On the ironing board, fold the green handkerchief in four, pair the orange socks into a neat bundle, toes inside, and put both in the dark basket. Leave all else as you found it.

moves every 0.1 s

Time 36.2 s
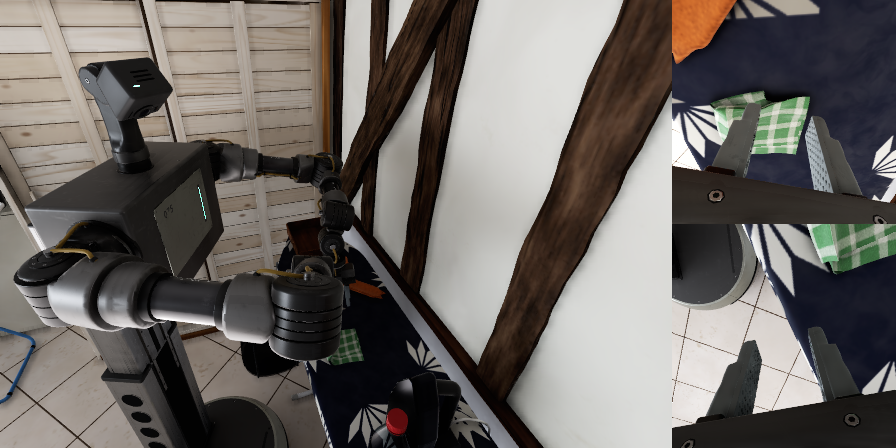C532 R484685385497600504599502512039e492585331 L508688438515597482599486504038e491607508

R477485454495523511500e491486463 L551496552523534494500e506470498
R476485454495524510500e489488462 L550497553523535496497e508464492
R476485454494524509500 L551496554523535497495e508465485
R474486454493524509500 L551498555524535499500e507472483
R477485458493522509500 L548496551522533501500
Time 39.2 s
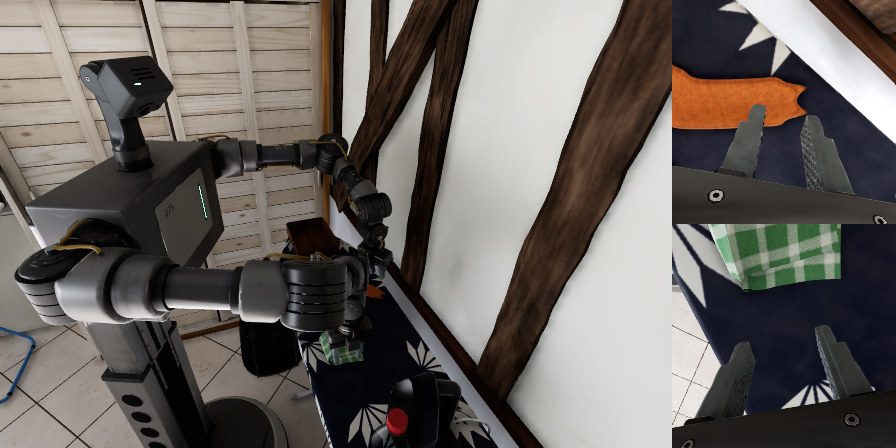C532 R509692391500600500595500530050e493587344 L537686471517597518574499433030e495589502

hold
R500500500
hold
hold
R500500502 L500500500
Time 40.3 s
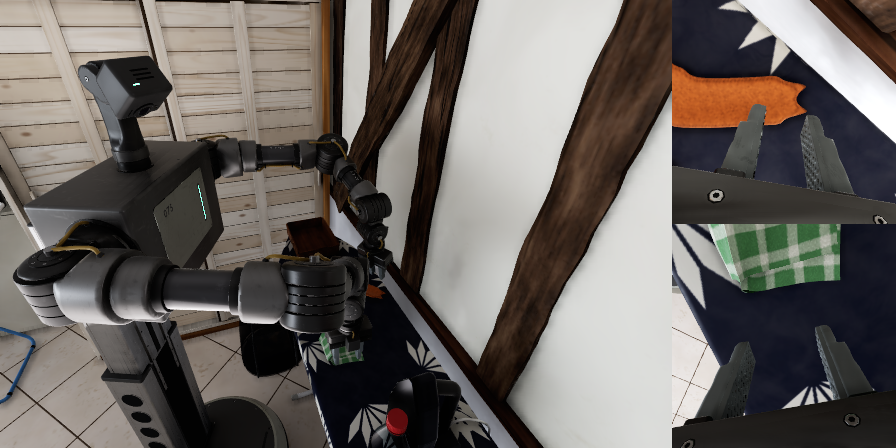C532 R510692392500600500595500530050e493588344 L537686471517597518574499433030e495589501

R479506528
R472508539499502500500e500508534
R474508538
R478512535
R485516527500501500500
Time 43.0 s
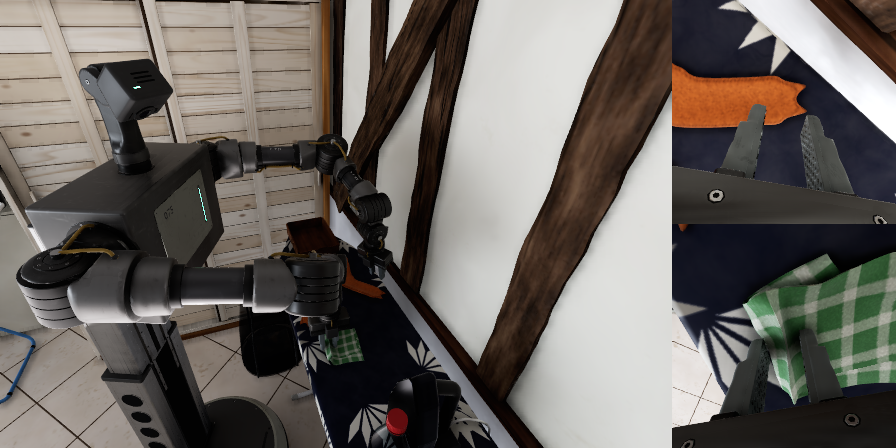C532 R496706412500600500596500527026e491601363 L537686471517597518574499433030e495590502

R501500500500500500492
R502500500
R502500501500500499492
hold
R500500501500500500496
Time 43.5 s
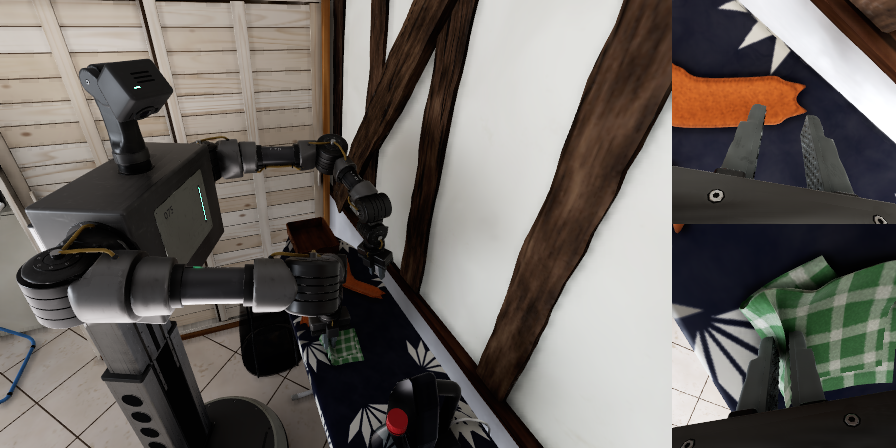C532 R497706412501600500596500527006e491601363 L537686471517597518574499433030e495590502

hold
R499500500500500500497
hold
hold
R507486501
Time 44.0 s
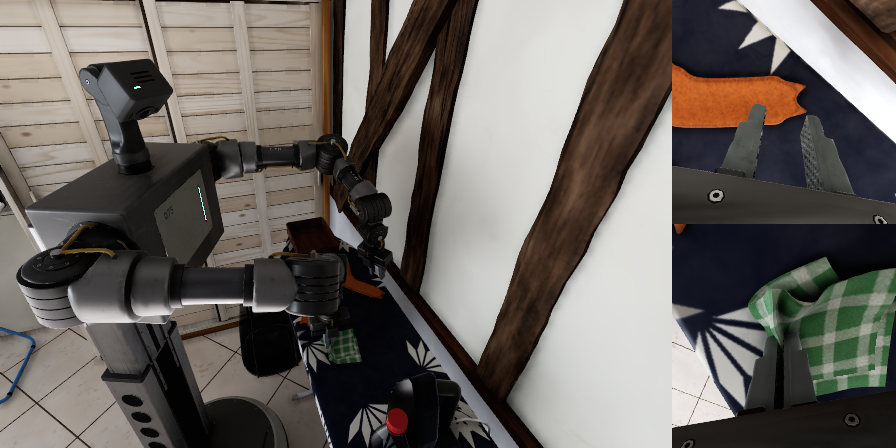C532 R497706412500600500596500527003e491601363 L537686471517597518574499433030e495590502

R515472503
R526461506
R532460508
R539461509501500500500
R543463510501500499500
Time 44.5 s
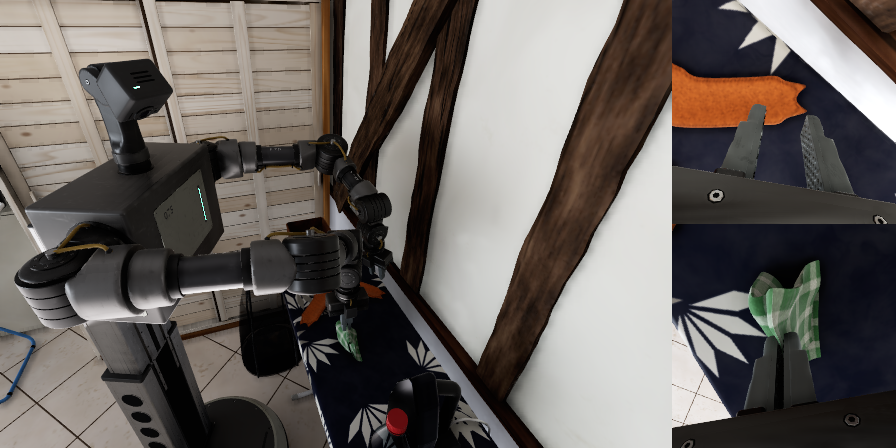C532 R511688416500600500596500527003e491590366 L537686471517597518574499433030e495590502

R546471508502500496500
R547480507503500494500
R549487505504500492500
R547490504504500492500
R531494502503500494500
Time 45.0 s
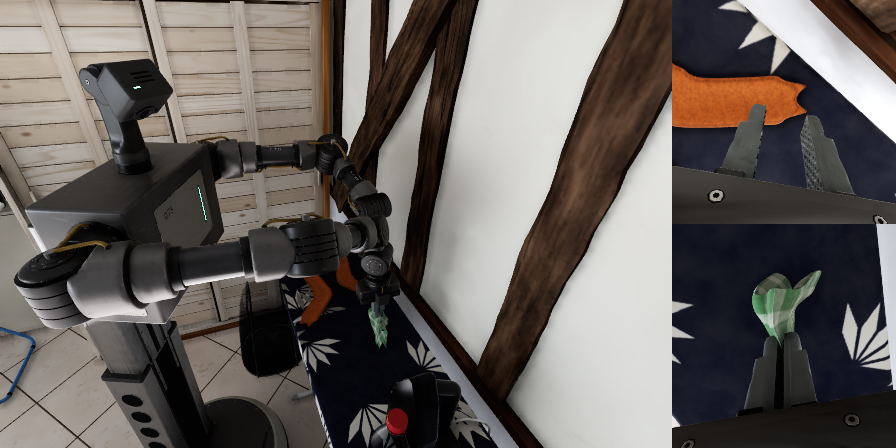C532 R534680420510599506596489527003e489586372 L537686471517597518574499433030e495590502

R513498501501500497500
hold
hold
hold
hold
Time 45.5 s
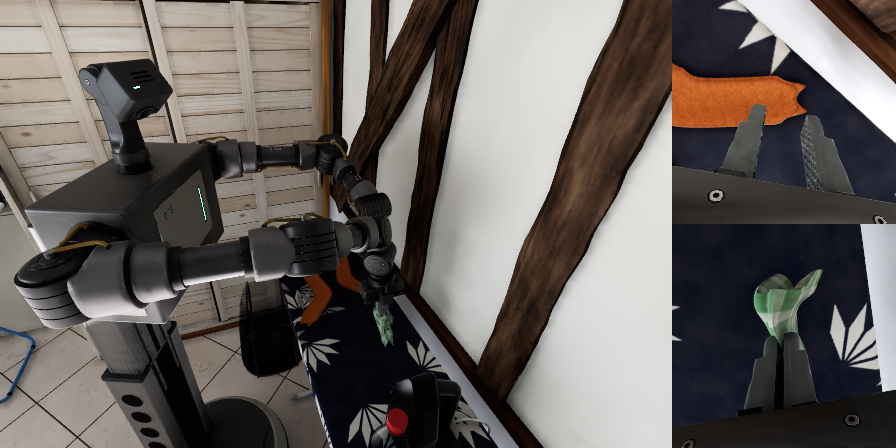C532 R535679420511599506595487527003e489587373 L537686471517597518574499433030e495590502

hold
R500500500
hold
hold
hold
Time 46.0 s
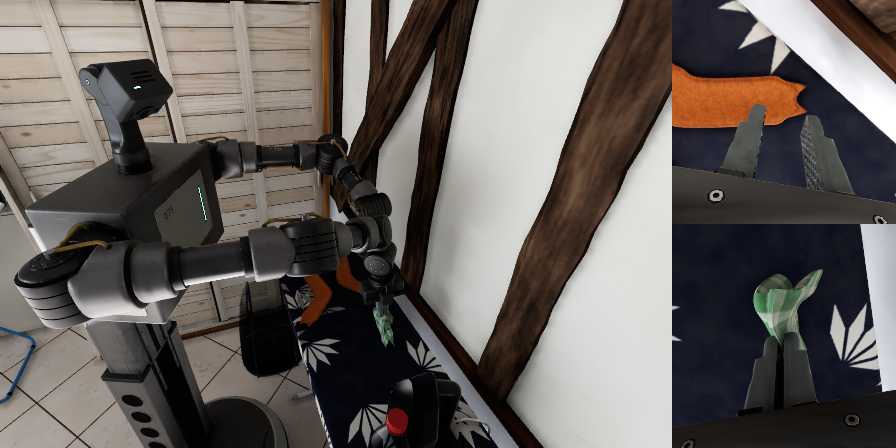C532 R535679420511599506595487527003e489587373 L537686471517597518574499433030e495590502

hold
hold
hold
hold
hold
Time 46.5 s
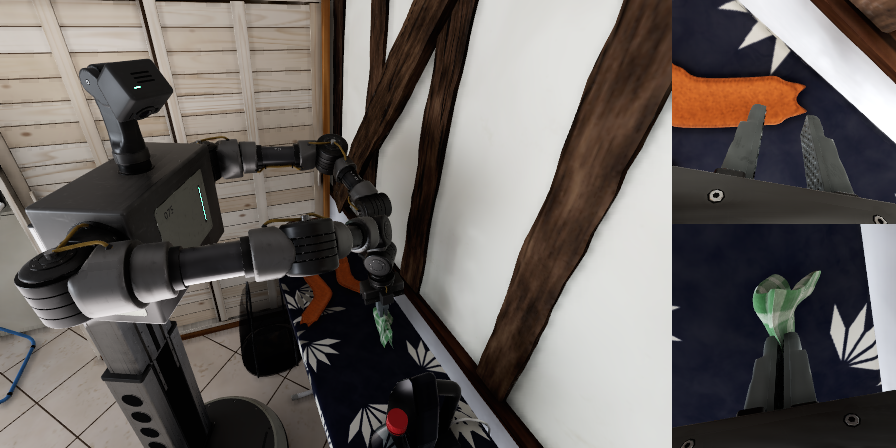C532 R535680420511599506595488527003e489587373 L537686471517597518574499433030e495590502

hold
hold
R498516500
R494531499
R485535497499500501500
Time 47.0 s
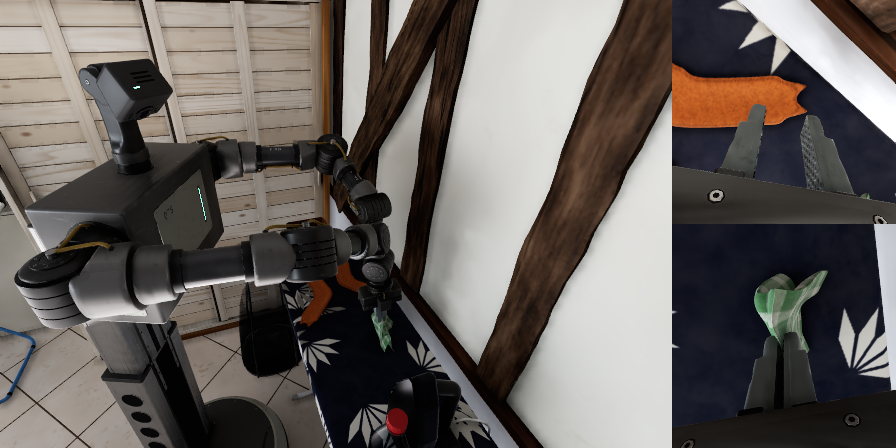C532 R534687420511599506595488527003e489591374 L537686471517597518574499433030e495590502

R477524494498500502500e502508493
R471517492498500501500
R469515492498500500500
R468517492499500497500
R470518493501500494500
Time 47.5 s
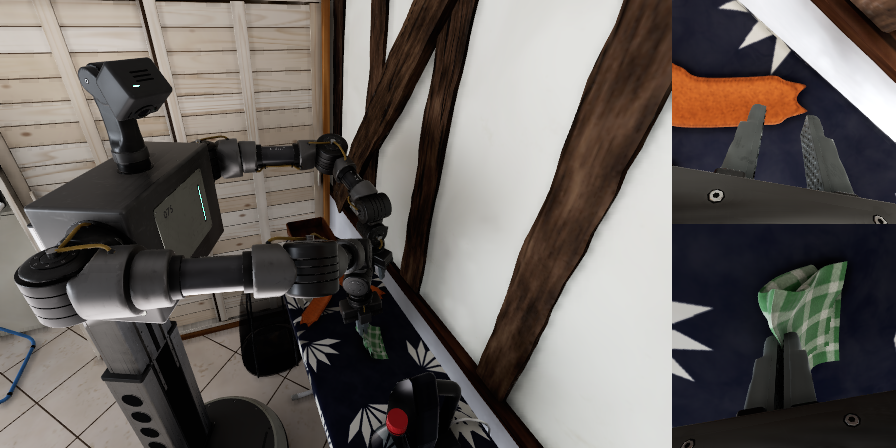C532 R520696416512599503595487528003e490594367 L537686471517597518574499433030e495590502

R472518493502500493500
R474516493502500493500
R475513494502500494500
R476512494502500495500
R479509495501500496500
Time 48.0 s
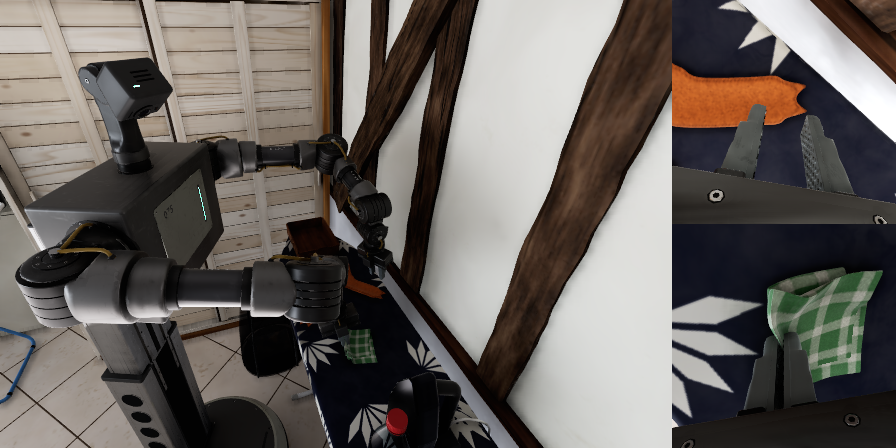C532 R508703412523597507593476527003e492599358 L537686471517597518574499433030e495589502

R484506496500500498516
R490499497
R494493498500500500531e501491501
R498487498499500502500e502485499
R501484497498500506529
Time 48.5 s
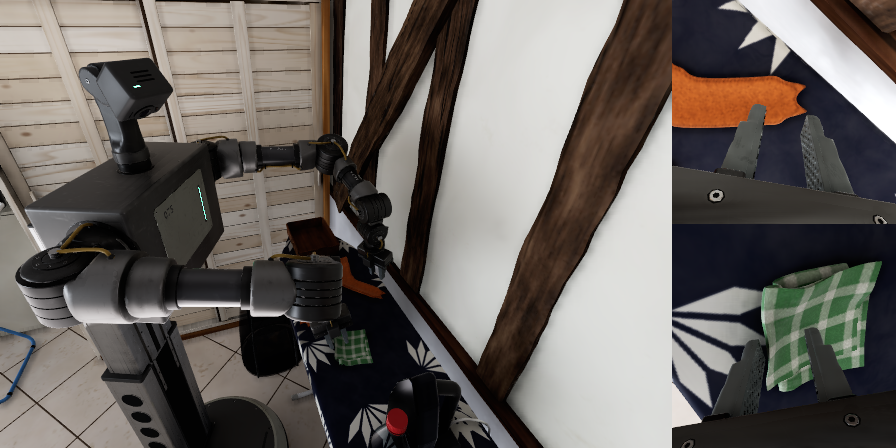C532 R504701411522597506593477527040e492597357 L537686471517597518574500433030e495590502

R507478493497500512500
R513473489496500516524
R519471479496500515500
R522472471497500512525
R525477461499500507500
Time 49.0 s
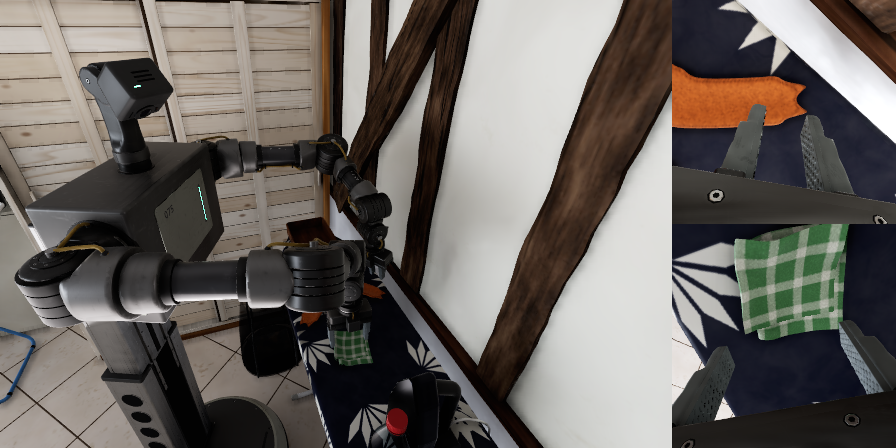C532 R512688402501600500596499528090e493588354 L537686471517597518574499433030e495590502

R525482459
R517490470
hold
hold
R500500502499500500500
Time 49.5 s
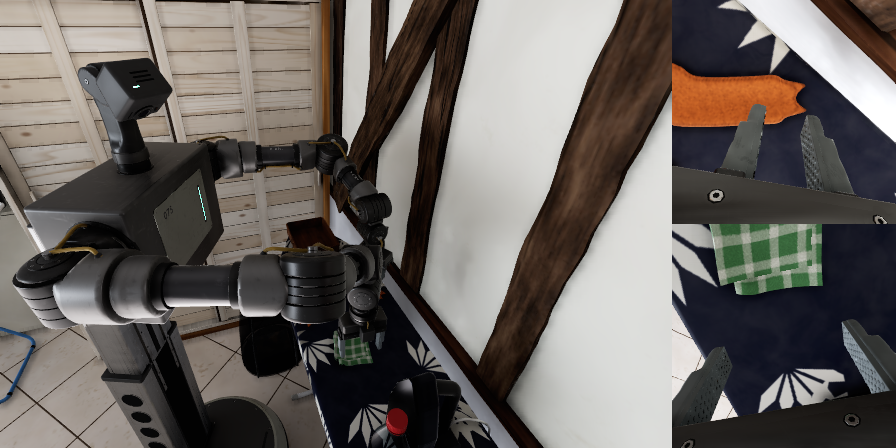C532 R518685393500600501596500528090e493584346 L537686471517597518574500433030e495590502

hold
hold
L501515499
L502530499501500500497
L501539501
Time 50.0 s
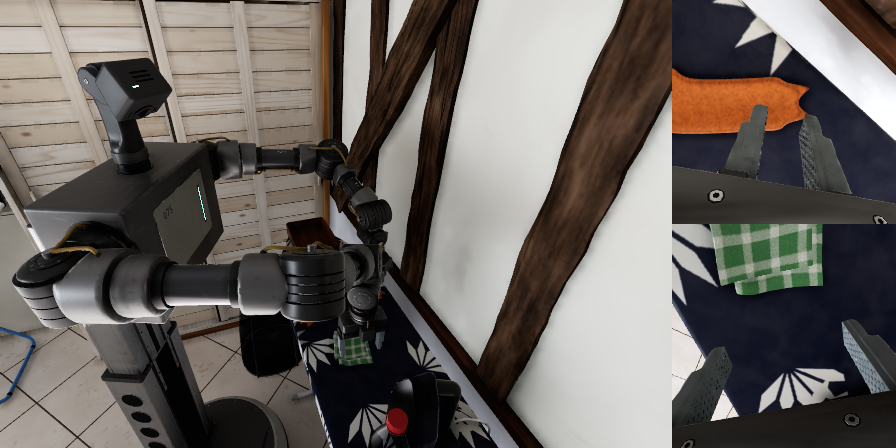C532 R518685393500600500596500528090e493584346 L537693471516597519574500433027e495593500

L502533501
L501525501500499500500
L500517500
L499513499
L500512499
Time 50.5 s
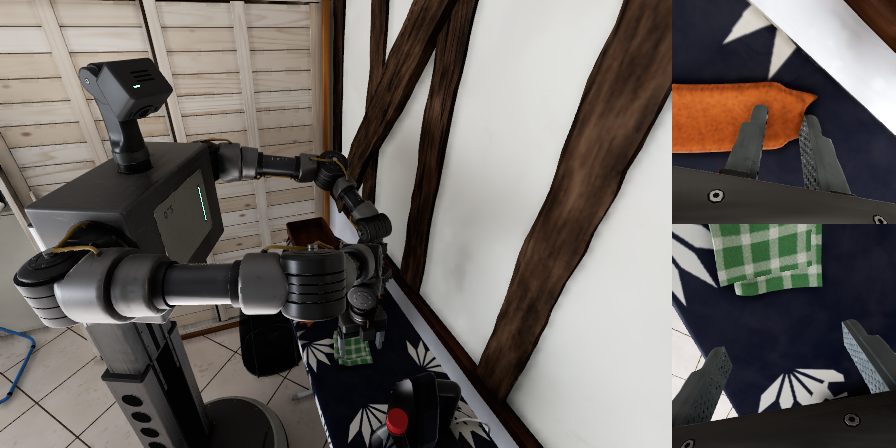C532 R518685393500600500596500528090e493584346 L537704471516597519575500434027e495602497

L500512500
L500511501
L500507501
hold
L500501500
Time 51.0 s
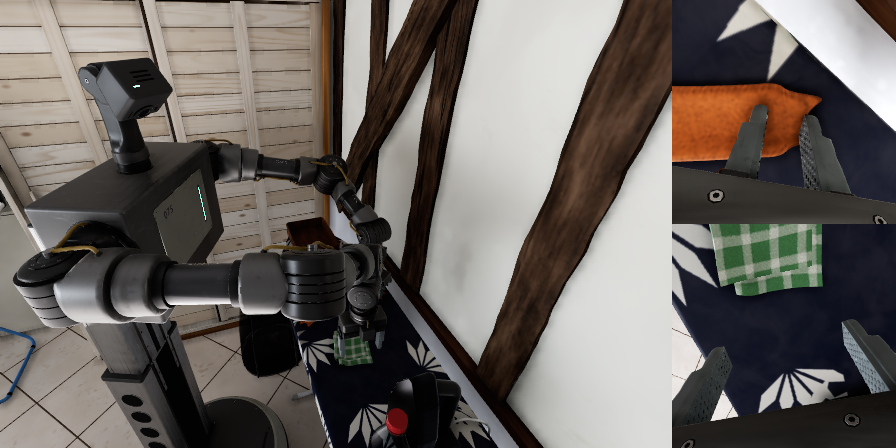C532 R518685393500600500596500528090e493584346 L538707471516597519575500434027e495605496

hold
hold
hold
L500502500
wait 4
L500502500500500500492
L499503499
L500503500
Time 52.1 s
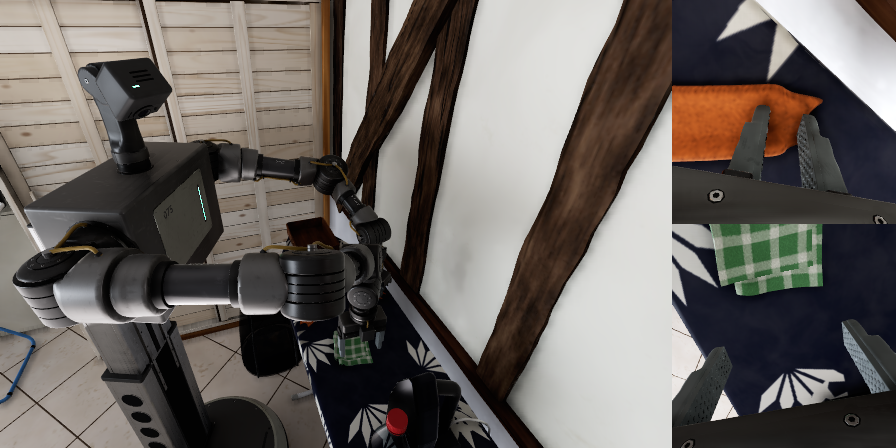C532 R518685393500600500596500528090e493584346 L538707471517597519575500434020e495605496

hold
L500503500500500500492
hold
L500503500500500500495
hold
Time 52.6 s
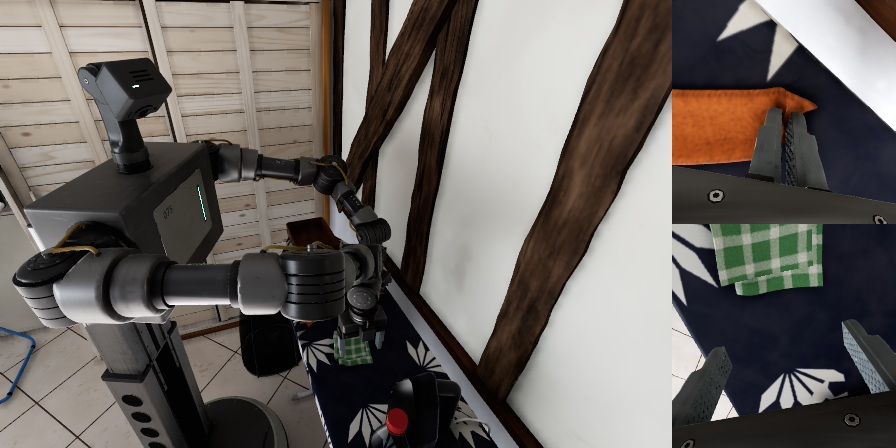C532 R518685393500600500596500528090e493584346 L538707471517597519575500434006e495605496

L500503500500500501497
hold
hold
hold
R497499498500502500497 L499495501499500500500
R492499495500504500495 L498486502
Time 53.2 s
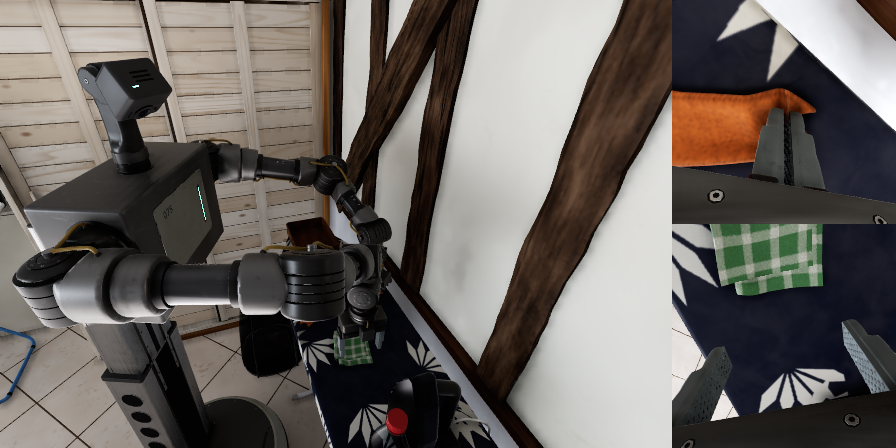C532 R518685393500600500596500527089e493584346 L537707471516597519575501434003e495605496

R488498491500505500500 L495476505499500500500
R484497489500506500493e499493484 L492469507498500501500
R478495484500508500500e498492477 L487458511497500503500
R472494481500510500494 L484448515496500504500
R468494478500512500500 L480441519495500505500
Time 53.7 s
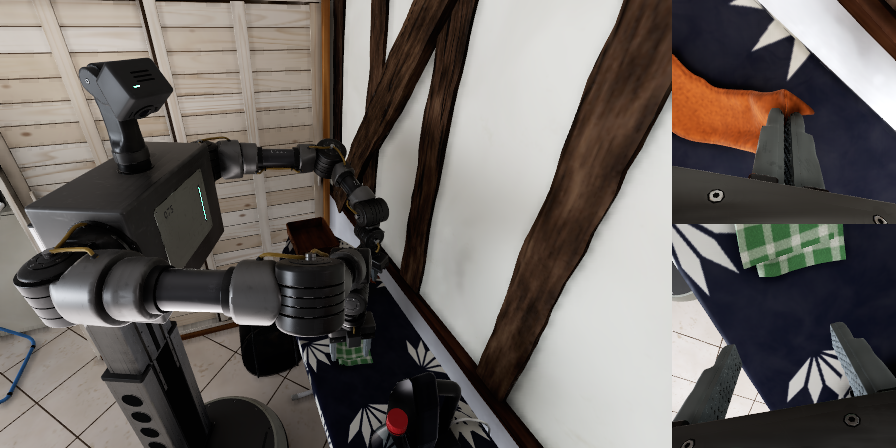C532 R509683387500600500599500515072e492582337 L533690475514598515575500434003e493593508

R466494477500513500492 L477437521494500506500e484449540
R464494475500514501500 L474433524494499506500e480437536
R462494474500515501493 L471431525494496507500e474440538
R464493475500514502500 L468437524494487506500e471450536
R466494477499513503495 L466447523494478506500e469461534
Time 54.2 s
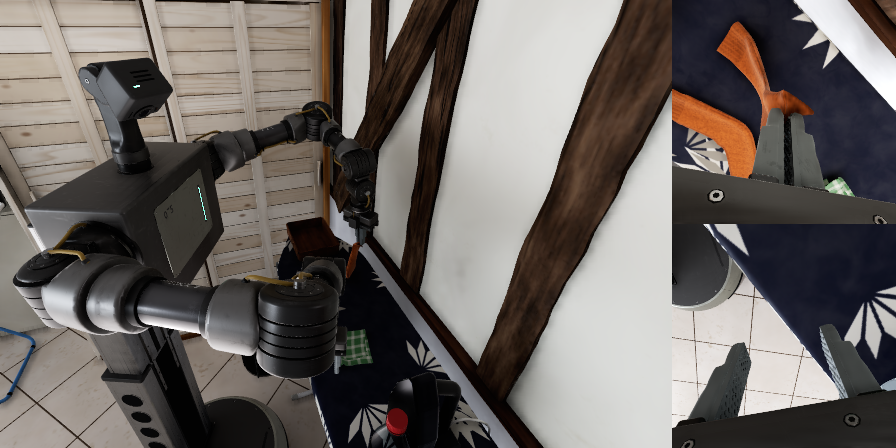C532 R493680374500600500600500492057e490581321 L520660486505600505579499439003e482568526

R470494480499511504500 L467456522495471505500e469465529
R473495482499510505497 L467465520496465505500e470472526
R477496483499509505500 L467473517497457505500e473482524
R480497485499508506497 L465481514499449504500e476489522
R482497487498507507500 L466488512500445504500e478490518
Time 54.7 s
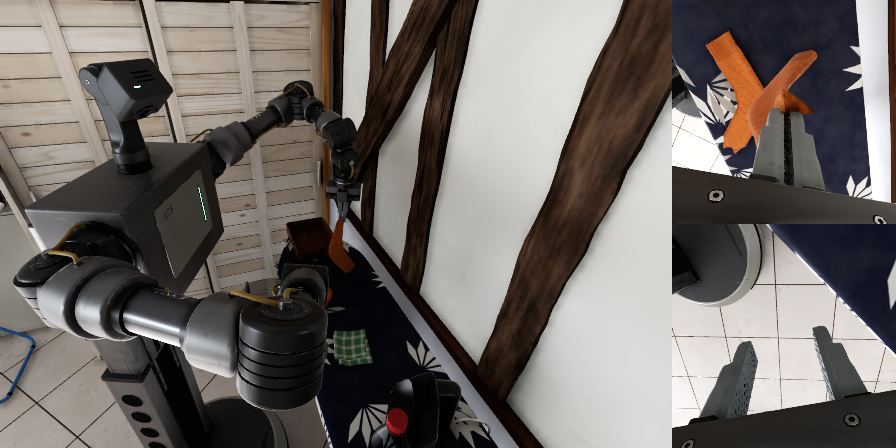C532 R480678365493600499597507475046e487580312 L504643494498600499600502497003e468556539

R484497489498506507497 L467492511501444504500e479492517
R485497490498505507500 L467495511502444504500e481498517
R486498490499505506500 L468495510503446504500e482502518
R488498492499505505500 L474496508502455503500e485503514
R490499493499504504497 L480496506502464503500e487502512
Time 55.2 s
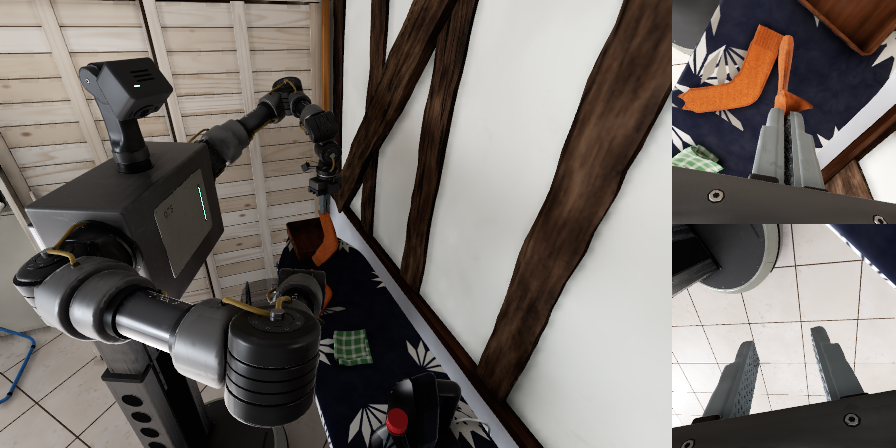C532 R473676360482598498593516466043e485579308 L489640499494600498566506575003e458555547

R493499495499503503500 L484498504502472502500e491502508
R495499495499502503500 L487498504502477502500e492501507
R497499497 L492499502501486501500
hold
hold
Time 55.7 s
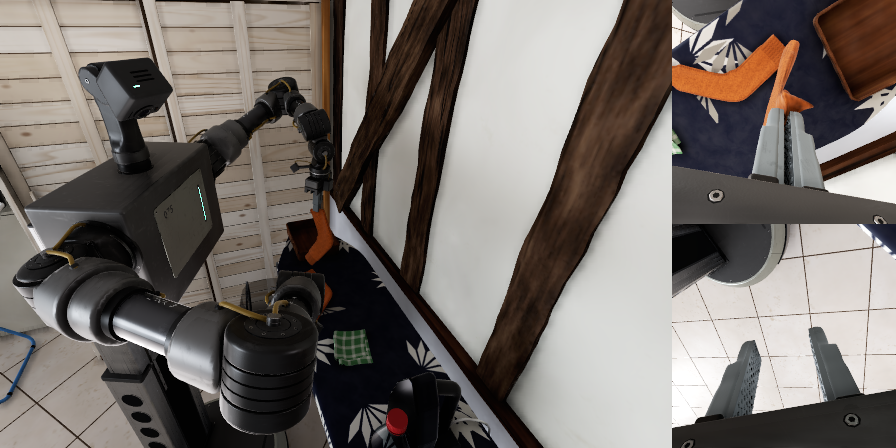C532 R471676358478598497591519463040e484579307 L483640500492600498539505592003e455555550

hold
hold
hold
L501499501
hold
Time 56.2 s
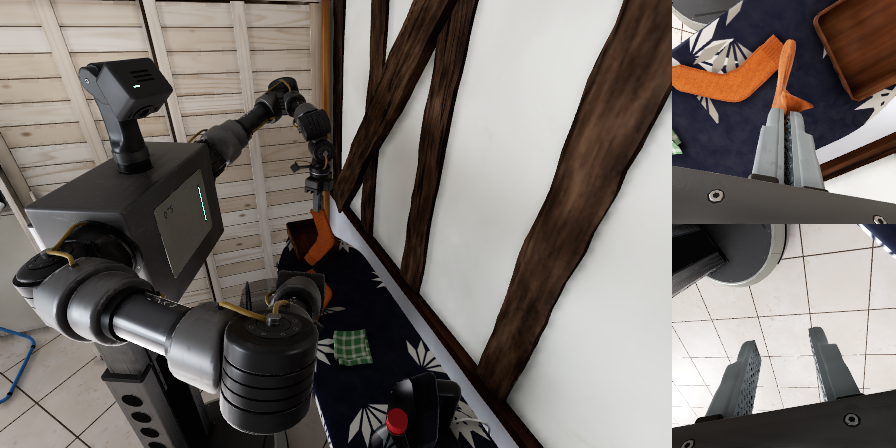C532 R471676358478598497591519463040e484579307 L484640500492600498539505592003e455555550

hold
hold
hold
hold
hold
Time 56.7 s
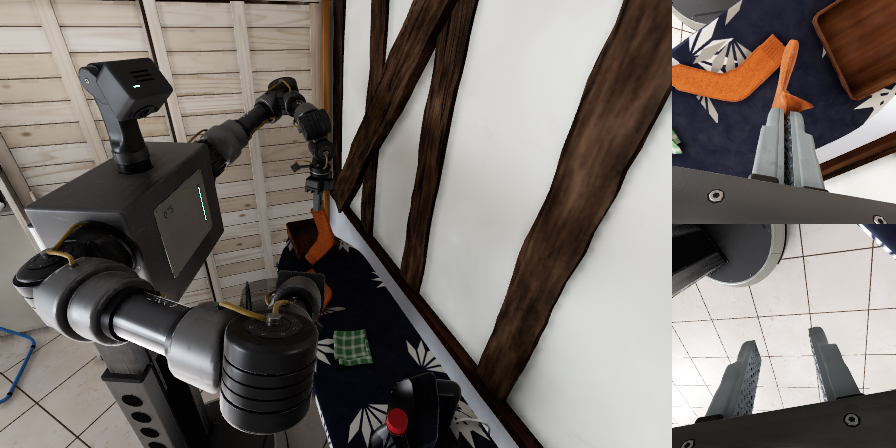C532 R471676358478598497591519463040e484579307 L484639500492600498539505592003e455555550

hold
hold
L499513500500499500500
L498526499
L498534495
